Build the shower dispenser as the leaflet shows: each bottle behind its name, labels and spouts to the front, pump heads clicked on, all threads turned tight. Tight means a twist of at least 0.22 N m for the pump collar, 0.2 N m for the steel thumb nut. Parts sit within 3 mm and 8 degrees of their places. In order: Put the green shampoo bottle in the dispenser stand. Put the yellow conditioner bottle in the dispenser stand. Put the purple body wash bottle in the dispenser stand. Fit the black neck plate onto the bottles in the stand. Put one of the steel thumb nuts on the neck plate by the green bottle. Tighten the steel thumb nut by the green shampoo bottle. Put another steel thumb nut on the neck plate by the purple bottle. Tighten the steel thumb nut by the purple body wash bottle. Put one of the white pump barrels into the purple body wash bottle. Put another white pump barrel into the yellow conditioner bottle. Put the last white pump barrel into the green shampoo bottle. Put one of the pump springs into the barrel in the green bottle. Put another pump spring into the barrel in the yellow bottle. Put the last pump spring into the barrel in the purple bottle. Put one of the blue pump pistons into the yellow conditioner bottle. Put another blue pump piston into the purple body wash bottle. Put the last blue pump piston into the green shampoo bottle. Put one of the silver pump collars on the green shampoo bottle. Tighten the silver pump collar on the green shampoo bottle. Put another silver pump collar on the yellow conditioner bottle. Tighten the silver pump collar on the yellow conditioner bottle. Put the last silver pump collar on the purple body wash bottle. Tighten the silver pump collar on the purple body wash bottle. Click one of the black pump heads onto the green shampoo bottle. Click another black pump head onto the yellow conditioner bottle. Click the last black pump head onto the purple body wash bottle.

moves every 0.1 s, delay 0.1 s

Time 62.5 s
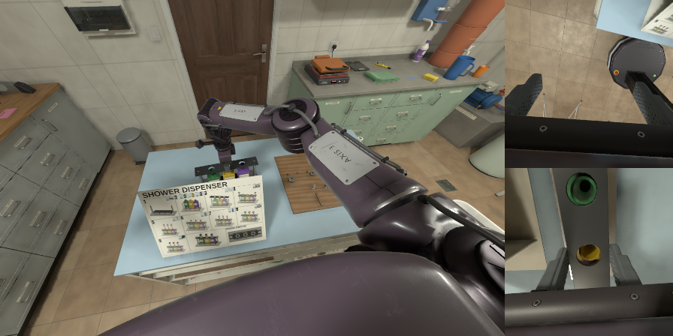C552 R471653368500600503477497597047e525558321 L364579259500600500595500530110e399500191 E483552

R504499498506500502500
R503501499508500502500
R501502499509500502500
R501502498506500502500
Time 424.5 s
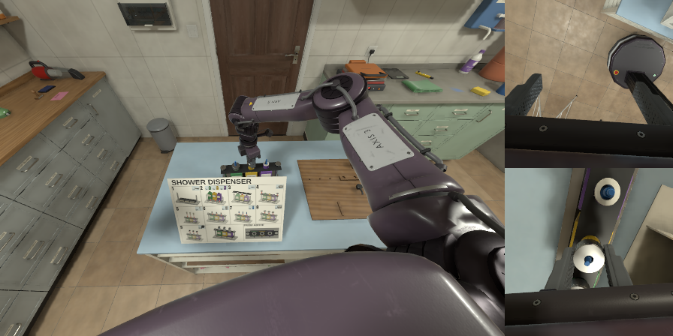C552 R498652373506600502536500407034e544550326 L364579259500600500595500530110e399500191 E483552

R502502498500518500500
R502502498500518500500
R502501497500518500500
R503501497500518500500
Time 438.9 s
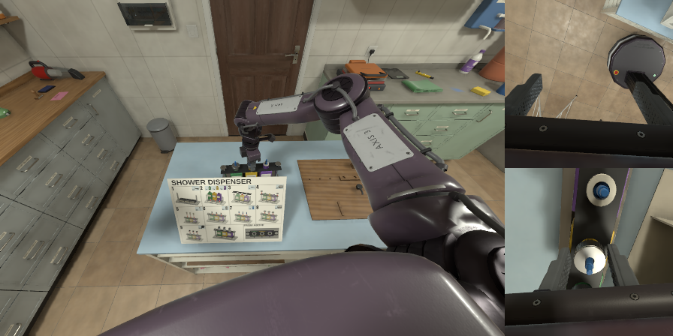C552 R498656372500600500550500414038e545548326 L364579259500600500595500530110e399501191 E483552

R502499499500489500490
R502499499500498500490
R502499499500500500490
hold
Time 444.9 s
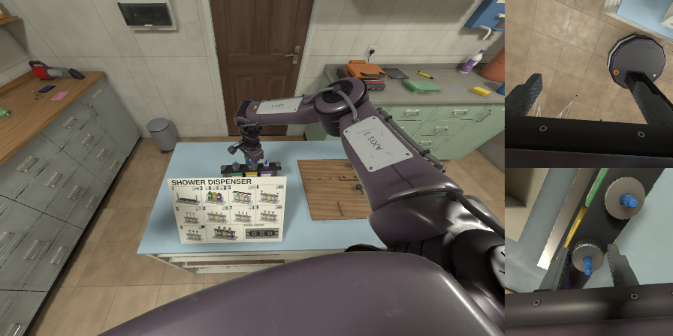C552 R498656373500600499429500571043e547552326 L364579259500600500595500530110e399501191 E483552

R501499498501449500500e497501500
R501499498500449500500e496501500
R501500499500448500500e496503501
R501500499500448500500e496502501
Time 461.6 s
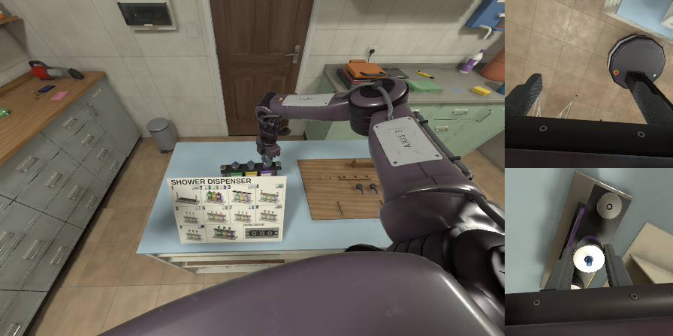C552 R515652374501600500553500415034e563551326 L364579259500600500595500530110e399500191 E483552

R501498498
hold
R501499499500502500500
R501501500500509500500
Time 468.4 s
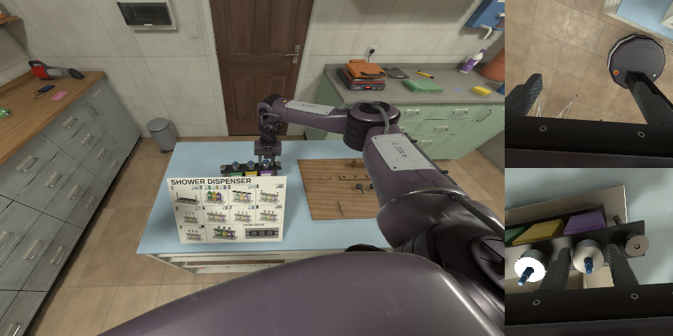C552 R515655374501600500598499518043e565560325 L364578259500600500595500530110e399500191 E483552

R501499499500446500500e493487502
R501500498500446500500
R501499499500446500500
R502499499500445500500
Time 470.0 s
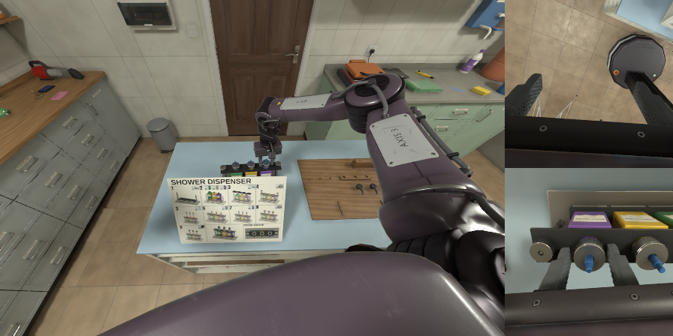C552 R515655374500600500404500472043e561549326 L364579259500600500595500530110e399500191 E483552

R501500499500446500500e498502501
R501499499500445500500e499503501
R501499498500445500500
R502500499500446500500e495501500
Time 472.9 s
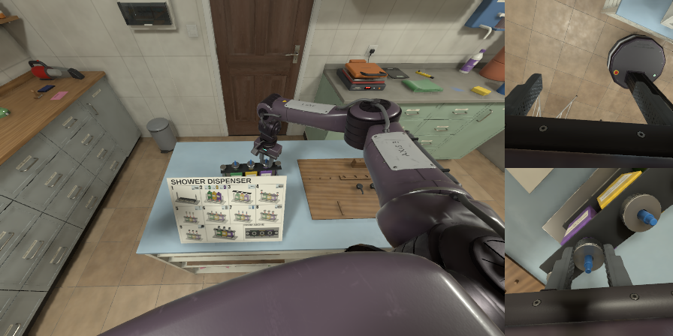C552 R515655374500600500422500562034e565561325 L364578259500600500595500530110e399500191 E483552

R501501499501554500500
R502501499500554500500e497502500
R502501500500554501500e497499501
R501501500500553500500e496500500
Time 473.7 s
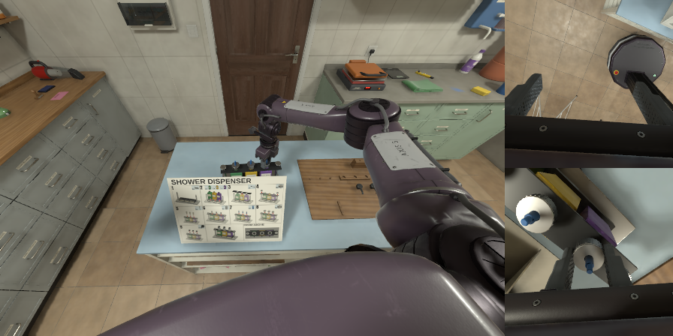C552 R515655374500600500576500566034e565561325 L364579259500600500595500530110e398500192 E483552

R502501500501554500500e498501500
R502501500500554500510
R502501500500553500509
R502501500501550500500e498508500
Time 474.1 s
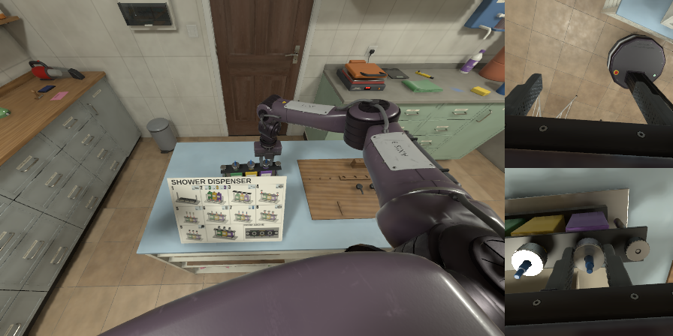C552 R515655374500600500600500499034e565562325 L364579259500600500595500530110e399500192 E483552

R502501499501531500500
hold
hold
hold
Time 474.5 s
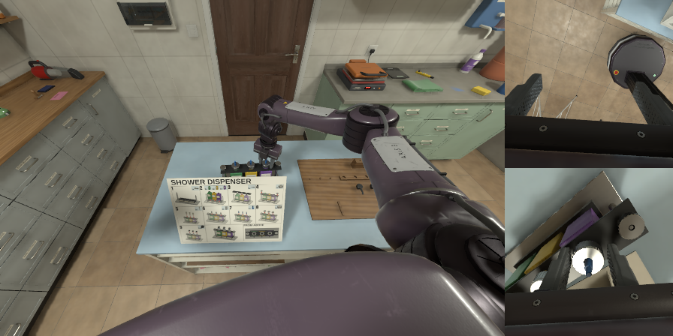C552 R515656374501600500588500453043e565564324 L364579259500600500595500530110e398500191 E483552

hold
hold
hold
R501499499500478500500
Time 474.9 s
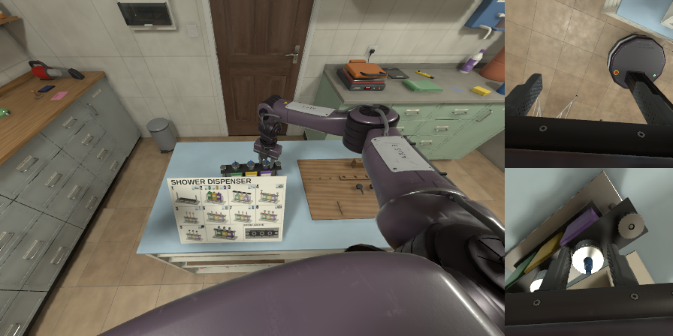C552 R515656374501600500589500454043e565564325 L364579259500600500595500530110e399500191 E483552

R501499499500456500500
R501499499500449500500
R501499499499449500500e492488502
R501499499499448500500
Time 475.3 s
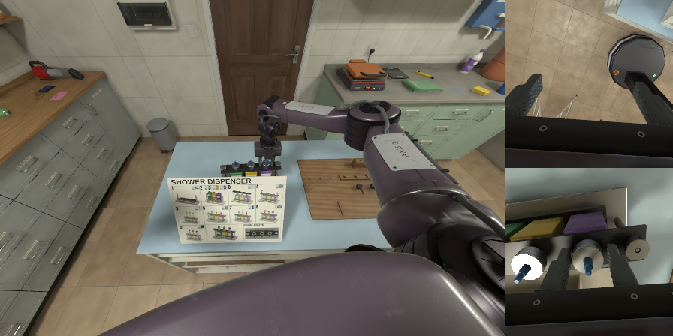C552 R515656374500600500599500514043e565562325 L364579259500600500595500530110e399500191 E483552

R501499499500448500500
R501500498500448500500
R501499499500448500500
R501499499500448500500e492488501
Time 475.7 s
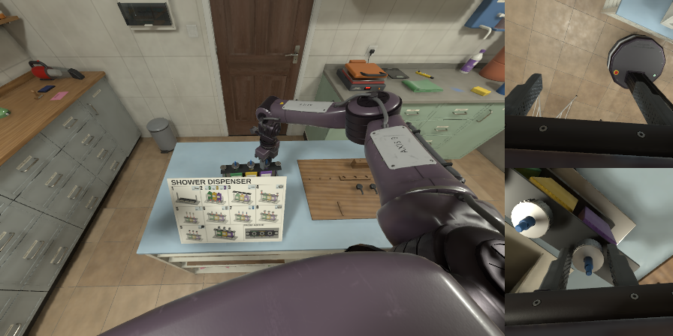C552 R515656374500600500559500581043e564557325 L364579259500600500595500530110e398500191 E483552

R501499499500449500500
R502499499500449500500
R501499499500448500500
R501500499500448500500
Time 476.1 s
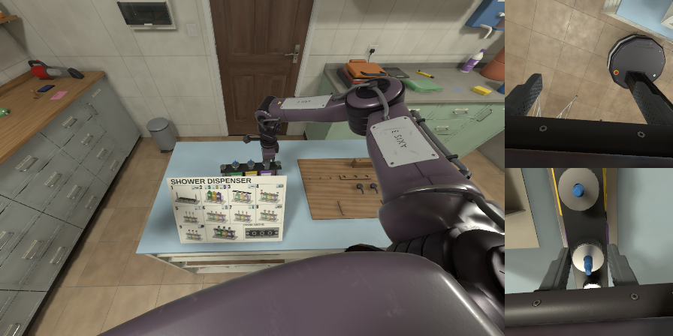C552 R515655374501600500473500596043e561550326 L364578259500600500595500530110e399500191 E483552

R501499499500449500500e496498501
R502499499500448500500e497503500
R502500499500448500500e499503501
R501500499500448500500e498502501
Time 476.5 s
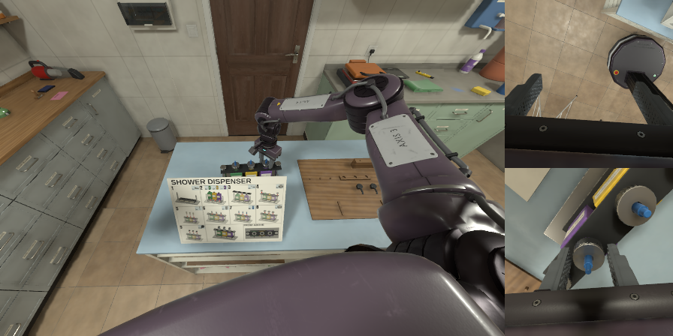C552 R515655374501600500418500557043e561550326 L364579259500600500595500530110e399500191 E483552

R501499499500448500500e498501501
R501499499500449500500e496502500
R501500499500448500500e497500501
R502500499500448500500e498500501
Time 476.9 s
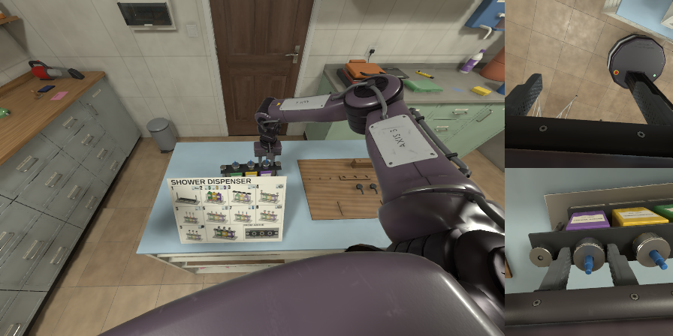C552 R515656374500600500402501481043e561550326 L364579259500600500595500530110e399500191 E483552

R501499499500448500460e496502500
R501499499500448500460e499503501
R501499499500452500460
R502500499500471500462
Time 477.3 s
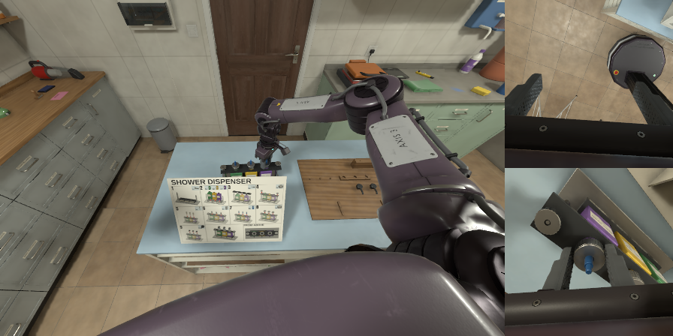C552 R515656374500600501452501412034e561549326 L364579259500600500595500530110e398500191 E483552

R502500499500490500500
hold
hold
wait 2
R502500499500516500500
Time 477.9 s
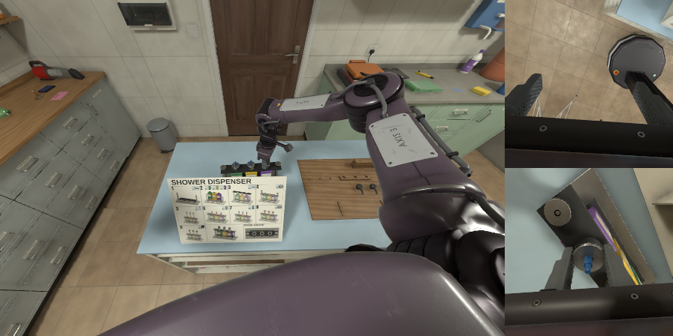C552 R515656374500600501460500408034e561549326 L364579259500600500595500530110e399500191 E483552

R502500499500532500500
R502500499500537500500
R502500499500537500500
R502500499500537500500
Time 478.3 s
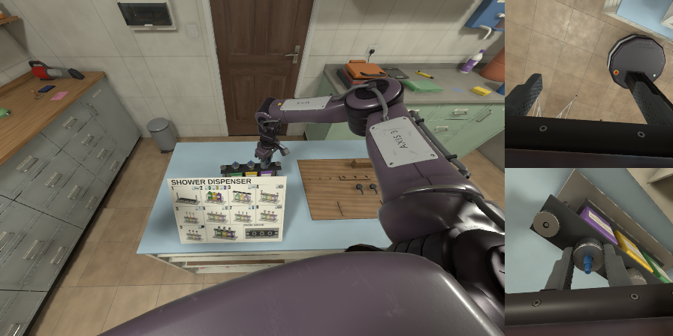C552 R515656374500600500424500435034e562553326 L364579259500600500595500530110e398500191 E483552

R502500499500537500500
R501500499500536500500
R501500499500536500500
R501500499501536500500
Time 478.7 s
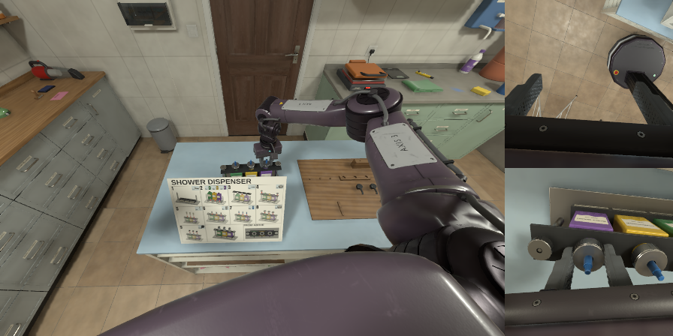C552 R515656374500600500402500479034e563556326 L364579259500600500595500530110e399500191 E483552

R502500499501536500500
R502500499500536501500
R502500499500536501500
R501499499500536500500
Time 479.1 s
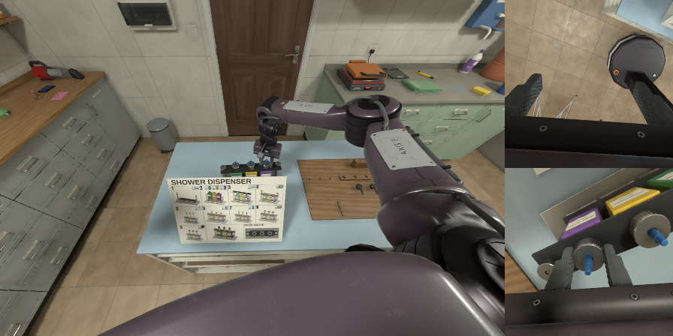C552 R515656374500600500406500534034e565559325 L364579259500600500595500530110e399500191 E483552

R501499499500537500500
R501499499501536500500e497499501
R501499499501536500500
R501499499500536500500e495501501
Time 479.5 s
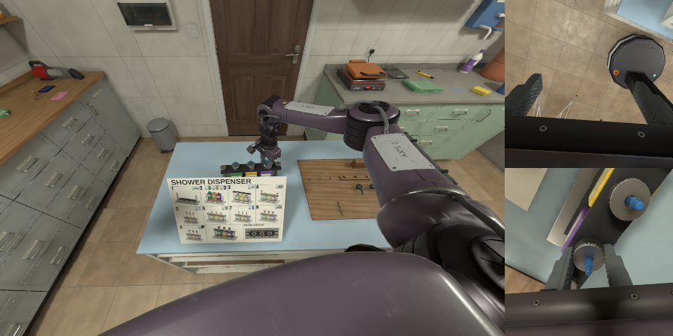C552 R515656374501600501444500583034e565561325 L364579259500600500595500530110e398500191 E483552

R501499499500537501500e495499502
R501499499500500500500e498501499
Re497503500
hold
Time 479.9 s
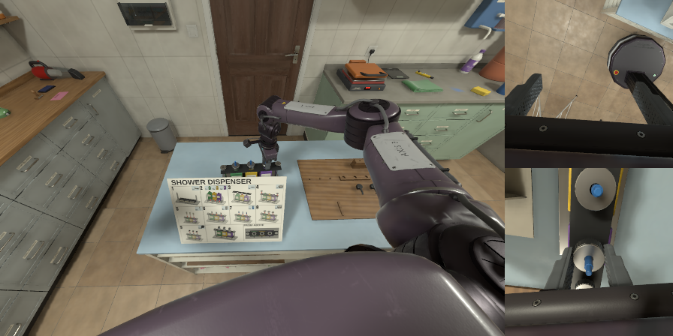C552 R515656374501600500462500593034e565561325 L364579259500600500595500530110e399500191 E483552

hold
hold
R502499499500501500500
R502499499500510500500
R501499499500519500500e496498500
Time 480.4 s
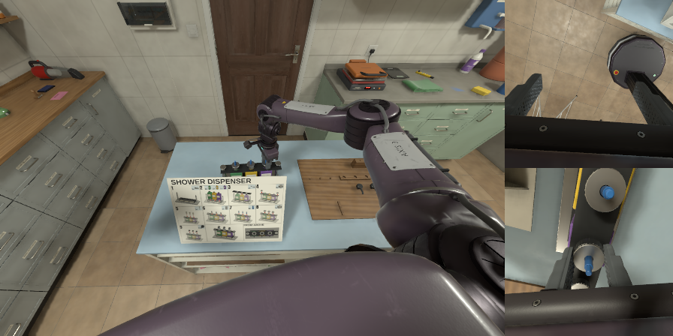C552 R515655374501600500462500593033e565561325 L364578259500600500595500530110e399500191 E483552

R501500499500524500500
R501500499501524500500
R501500499501515500500
hold
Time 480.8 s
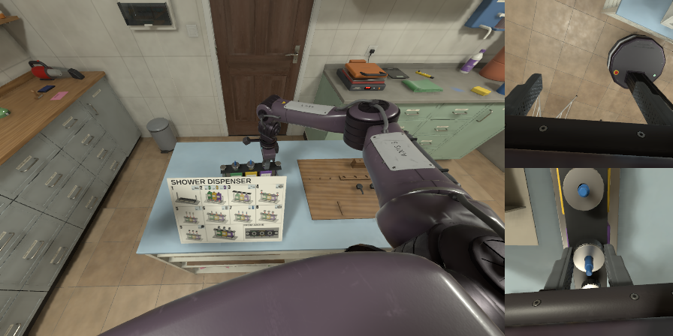C552 R515656374501600500492500600035e565561325 L364578259500600500595500530110e399500191 E483552

hold
R501499499500502501510
hold
hold
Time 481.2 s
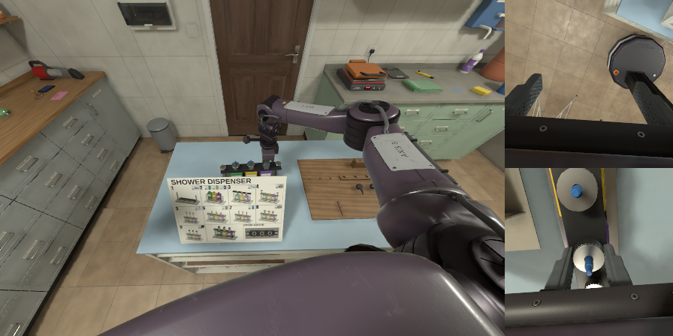C552 R515656374501600500497500600034e565562325 L364579259500600500595500530110e399500191 E483552

R502499499500501500500
hold
hold
R501499499
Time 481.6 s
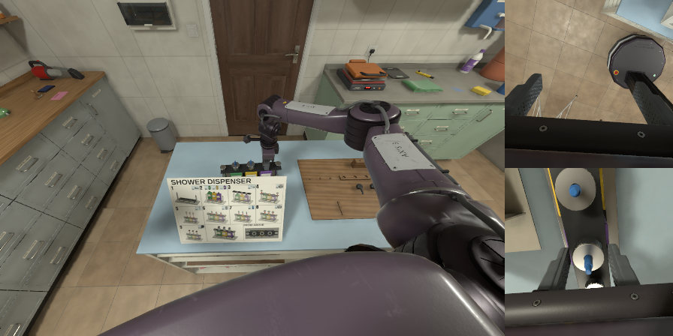C552 R515655374500600500498500600044e565562325 L364578259500600500595500530110e399500191 E483552

R502497499e497496501
R505486499500499500497e500484501
R511477498500496500500e507478500
R531482495500488500500e524482496
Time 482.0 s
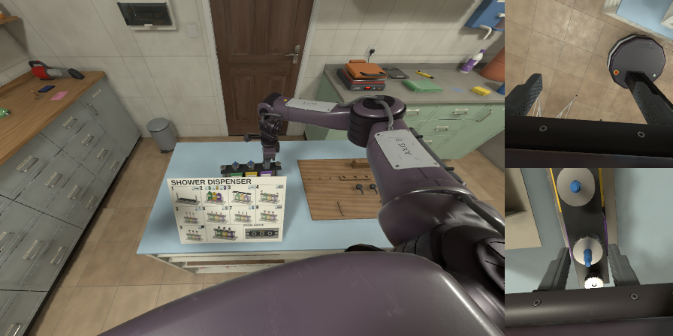C552 R517651374500600501495499600044e568556325 L364579259500600500595500530110e399500191 E483552

R551492493500481500500e538487490
R559501493499479500500
R560508493499478500500
R559513493500478500500
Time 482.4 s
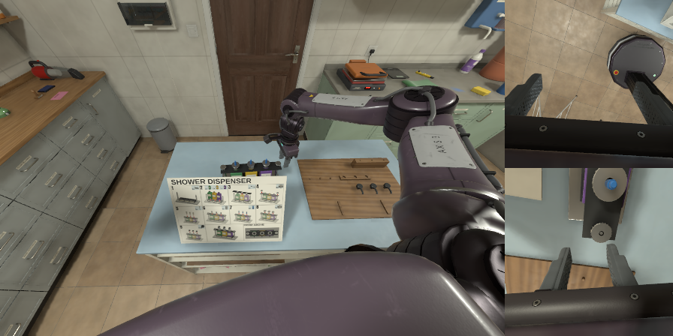C552 R541650371500600500465500594041e585552319 L364578259500600500595500530110e398500191 E483552

R557515494500478500500
R556516493500478500500
R556516492500478500500
R557516493500478500500e519501486
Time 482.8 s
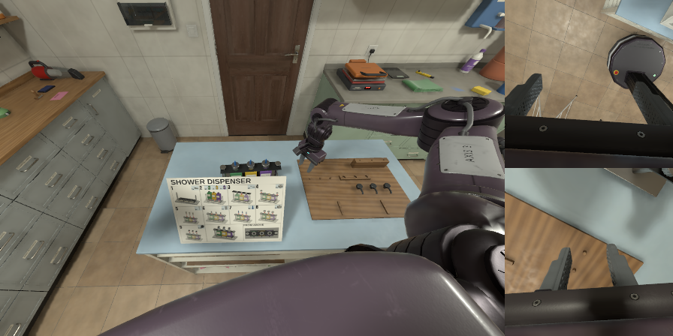C552 R563656369500600500439500579041e595553313 L364578259500600500595500530110e398500191 E483552

R557516494500478500500e514501487
R557516494501478500500e516507487
R557517492500478500500
R556516493500478500500
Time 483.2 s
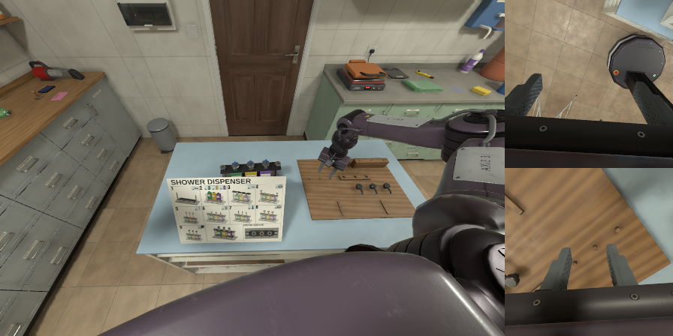C552 R591665366500600500414500551041e605555304 L364578259500600500595500530110e398500191 E483552

R556515494501478500500e507510493
R556515493501478500500e505513494
R556515493500479499500e499514499
R552514494500480499500
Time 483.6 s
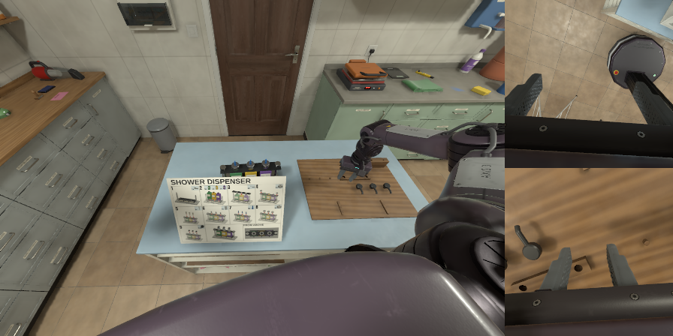C552 R613672364500600500403500524041e607559302 L364578259500600500595500530110e398500191 E483552

R546513494501481500500
R535509495501486500500
R522506496500491500500
R510502498
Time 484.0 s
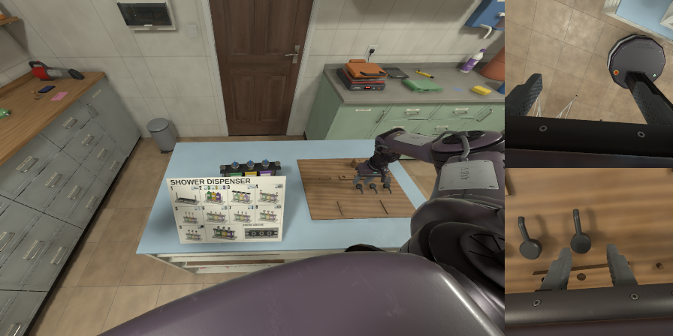C552 R631677362500600500400500499041e605564303 L364578259500600500595500530110e397500191 E483552

R502499499500499499500
hold
hold
R500499498501500500500
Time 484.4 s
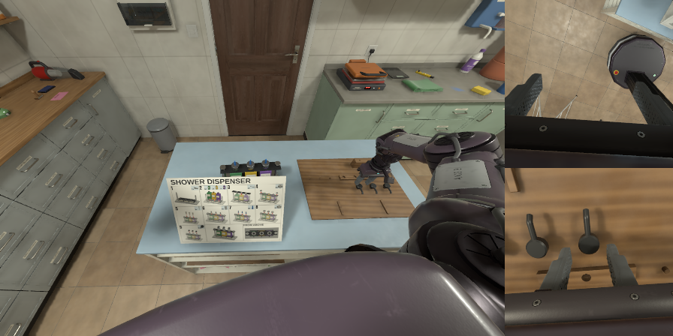C552 R633677362500600500400500497041e604566304 L364578259500600500595500530110e398500192 E483552

hold
R500503498
R499510497
R498515497
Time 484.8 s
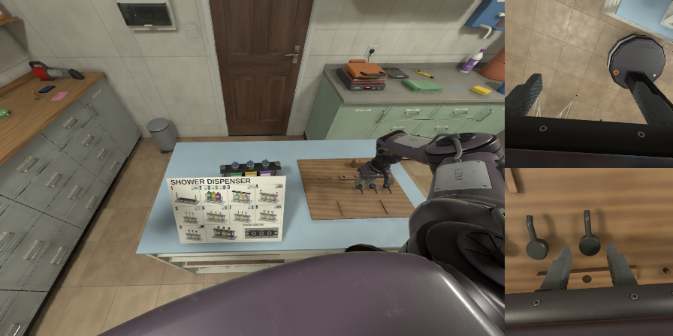C552 R633680362500600500400500497041e604567304 L364578259500600500595500530110e398500192 E483552

R499514498
R499509499500500500460
R500504498500501500460
R500500498500501500460
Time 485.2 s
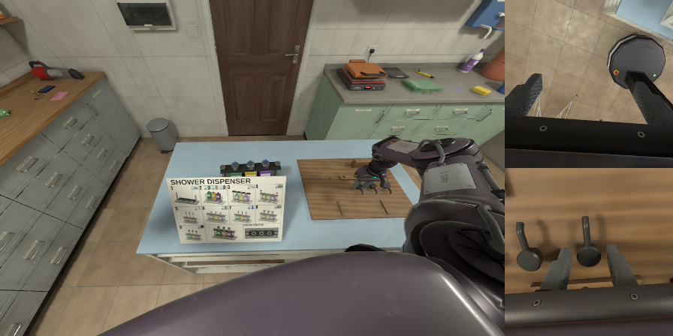C552 R633684361500600500400500497041e601570305 L364578259500600500595500530110e398500191 E483552

R500498499
R499498499500500500460
hold
hold
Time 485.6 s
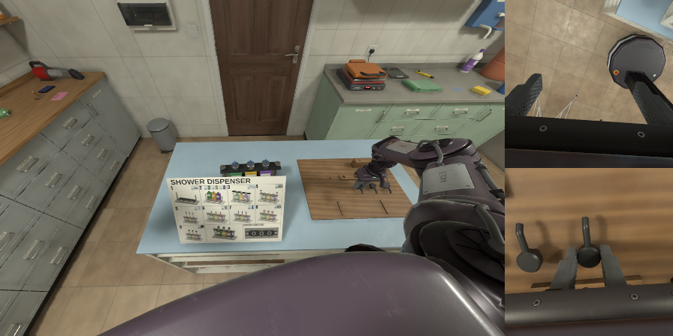C552 R633684361500600500400500498026e601571305 L364578259500600500595500530110e398500192 E483552

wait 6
R498499499
hold
hold
R498496498
R498494498
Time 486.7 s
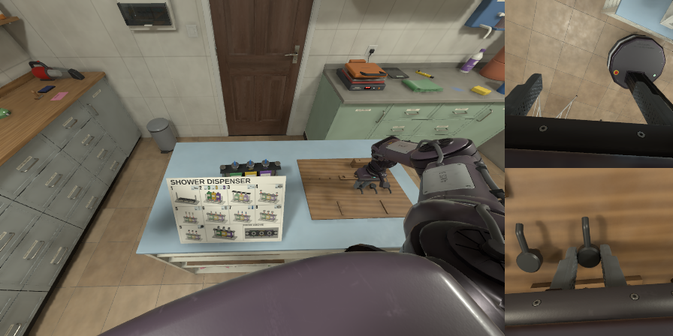C552 R633684361500600500400500498026e601571305 L364578259500600500595500530110e398500192 E483552

R499490498
R498486498
R492480499
R484477499
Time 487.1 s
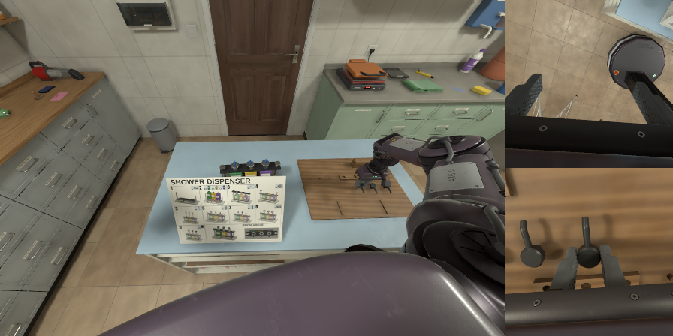C552 R632681361500600500400500498026e603567304 L364578259500600500595500530110e398500191 E483552

R468477499
R453478500500499500500
R446478501
R445479501
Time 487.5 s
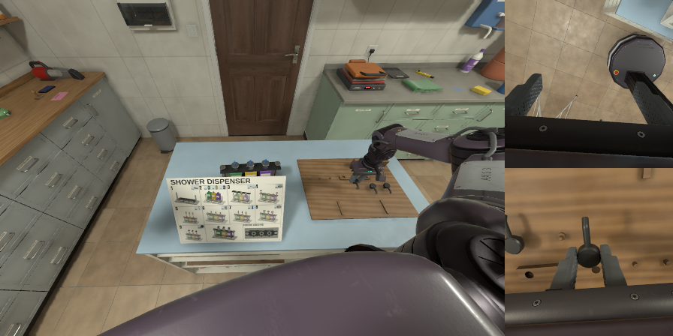C552 R616670362500600500400500497026e610558299 L364578259500600500595500530110e398500192 E483552

R445479501
R444479501500499500500
R445479501
R445479501
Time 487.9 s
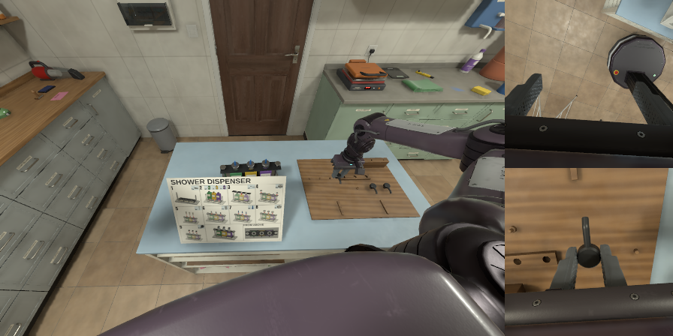C552 R595662363500600501400501496026e610556299 L364578259500600500595500530110e398500192 E483552

R445480500
R445479501500499501500
R446479501
R446480501
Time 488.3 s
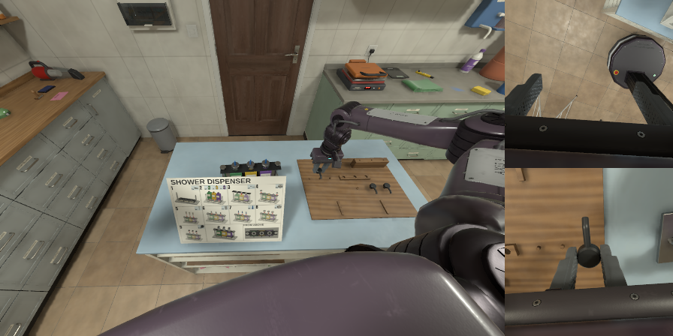C552 R567652364500600501400500495026e603553306 L364578259500600500595500530110e398500191 E483552

R446480501499499500500
R445479501e467487524
R445480501e464481523
R445482501e461480521
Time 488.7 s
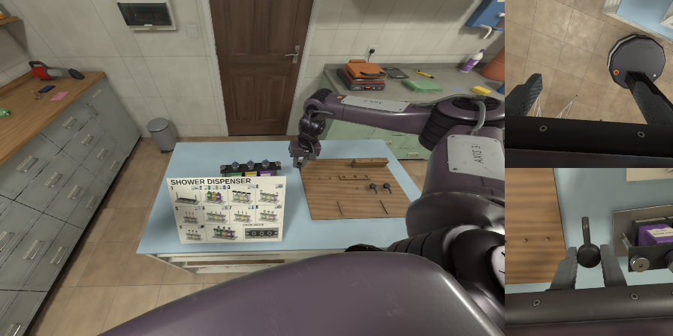C552 R543643364500600500400500494026e590548316 L364578259500600500595500530110e398500191 E483552

R444488501500499500500e457488520
R444494501e453498519
R443499501e452501516
R443499501e448495512
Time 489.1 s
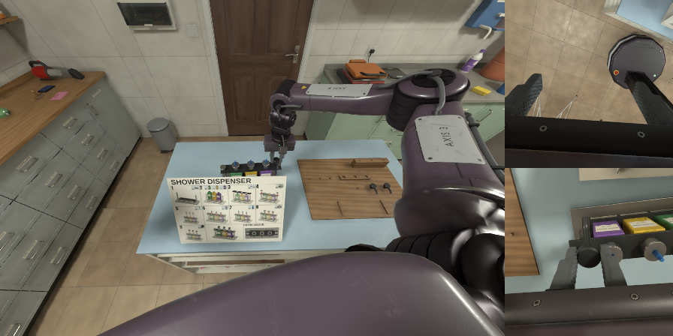C552 R521639365500600500400500494026e576545322 L364578259500600500595500530110e398500191 E483552

R443499501501499501500e446495508
R443499502
R447500501
R454501500500499500500
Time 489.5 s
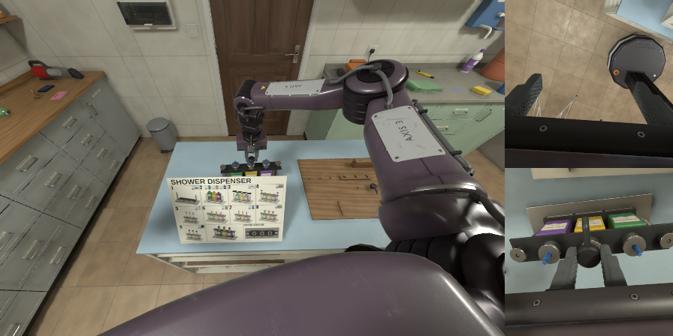C552 R495638366500600500400500493026e553544326 L364578259500600500595500530110e399500191 E483552

R467503500
R480504501
R491502500
hold
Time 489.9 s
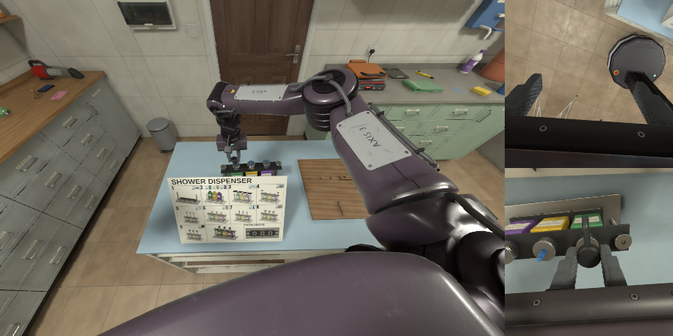C552 R479640367500600500400500492026e536547324 L364578259500600500595500530110e400500191 E483552

hold
hold
hold
R501500499
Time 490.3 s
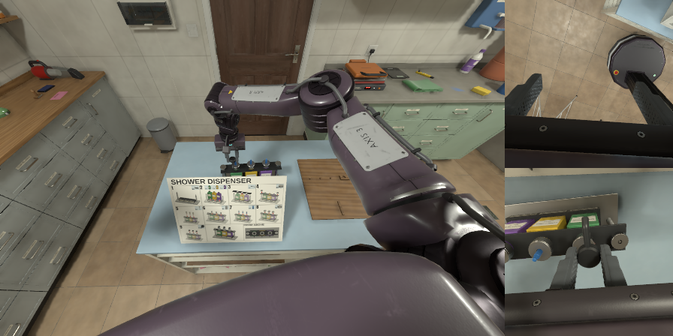C552 R478640367500600500400500492026e536547324 L364578259500600500595500530110e399500191 E483552

R502500500
R504500502
R505500503
R505501504
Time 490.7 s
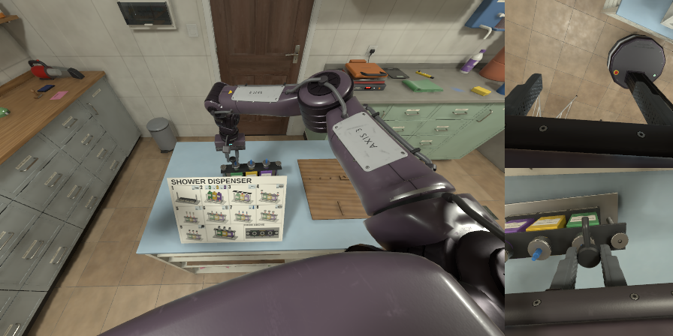C552 R479640367500600500400500492026e536547324 L364578259500600500595500530110e399500191 E483552

R504501504
R504500503
R504500503
R503502502
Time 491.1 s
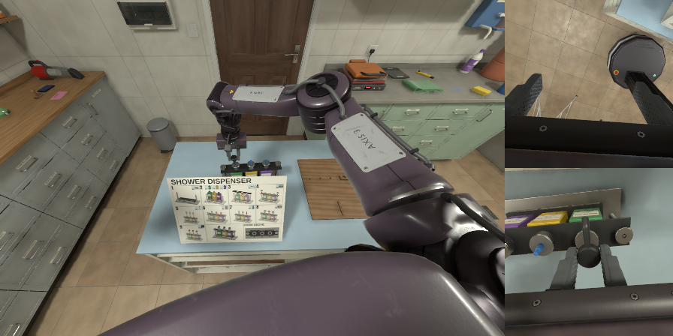C552 R480641370500600500400500492026e535548324 L364578259500600500595500530110e399500191 E483552

R502504500
R502505499
R502505499
R502504499
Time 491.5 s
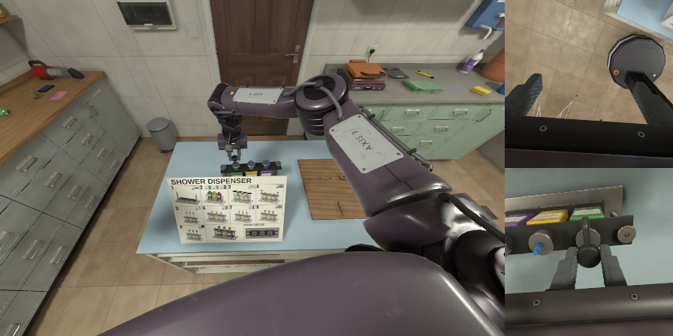C552 R480642371500600500400500492026e535549324 L364578259500600500595500530110e399500191 E483552

R502503498
hold
R501499499
hold
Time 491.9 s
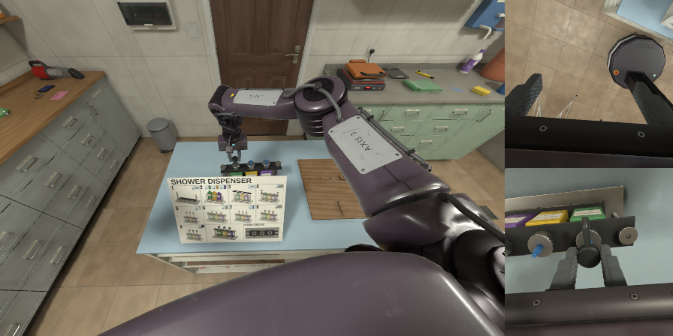C552 R480644371500600500400500492026e534550324 L364578259500600500595500530110e399500191 E483552

hold
hold
hold
hold
